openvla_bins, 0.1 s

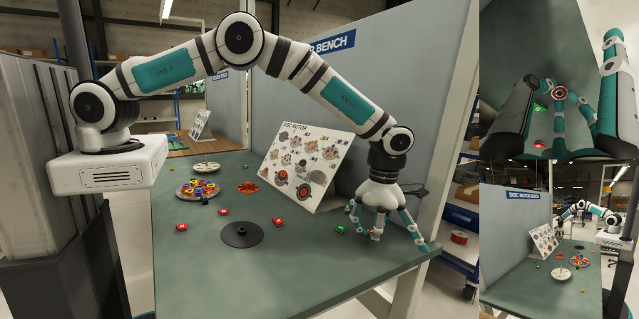R 355 193 573, 1 96 28, -87 15 -47, 25, tips 0 -20 146, 99 -32 141, 12 17 147, -12 17 146, -98 -32 141. Base. Camera 389, -1 -96 -28

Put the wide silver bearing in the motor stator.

116 123 132 128 107 122 16 128 128 128 126 129 129 128 128 128 128 128 128 128 128 128 128 128 128
